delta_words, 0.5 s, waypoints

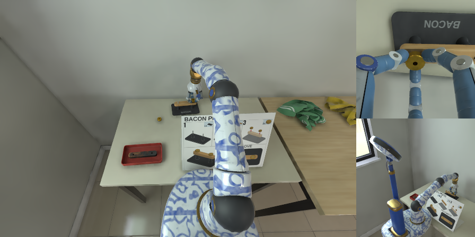R 99 650 670, -1 100 1, -93 -1 37, 22, tips 0 -20 146, 17 9 146, -16 9 146. Base. Head -1 52. Camera 1595, 0 79 62, 100 0 0

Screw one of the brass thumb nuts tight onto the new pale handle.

R right 1 down 2 near 1 tipnear 1 cw 62 close 15t500509496i488493494m515493493 B500500500 E499500
